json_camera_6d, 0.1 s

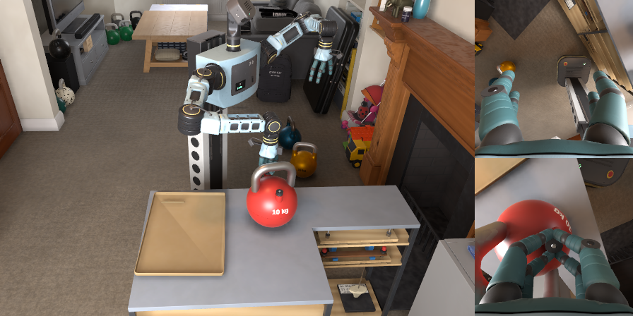R 125 49 1648, -2 83 56, 42 -50 76, 0, tips 19 -6 130, 19 5 130, -19 7 131, -19 -5 130. L 394 -391 1906, -2 83 56, -60 44 -67, 112, tips 19 66 131, 19 -66 131, -19 -66 131, -19 66 131. Base. Camera 1158, 2 -83 -56
{"right": {"position": [0.125, 0.049, 1.648], "rotation": [-0.908, -0.247, 0.338, 0.418, -0.500, 0.758], "gripper": 0.000, "thumb": [0.019, -0.006, 0.130], "index": [0.019, 0.005, 0.130], "middle": [-0.019, 0.007, 0.131], "ring": [-0.019, -0.005, 0.130]}, "left": {"position": [0.394, -0.391, 1.906], "rotation": [0.803, 0.347, -0.485, -0.596, 0.439, -0.673], "gripper": 0.112, "thumb": [0.019, 0.066, 0.131], "index": [0.019, -0.066, 0.131], "middle": [-0.019, -0.066, 0.131], "ring": [-0.019, 0.066, 0.131]}, "base": [0.000, 0.000, 0.000]}

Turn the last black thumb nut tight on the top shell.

{"right": {"position": [0.125, 0.049, 1.648], "rotation": [-0.527, -0.484, 0.699, 0.850, -0.280, 0.446], "gripper": 0.000, "thumb": [0.019, 0.004, 0.126], "index": [0.019, -0.008, 0.124], "middle": [-0.019, -0.009, 0.123], "ring": [-0.019, 0.009, 0.123]}, "left": {"position": [0.394, -0.391, 1.906], "rotation": [0.803, 0.347, -0.485, -0.596, 0.440, -0.672], "gripper": 0.112, "thumb": [0.019, 0.066, 0.131], "index": [0.019, -0.066, 0.131], "middle": [-0.019, -0.066, 0.131], "ring": [-0.019, 0.066, 0.131]}, "base": [0.000, 0.000, 0.000]}
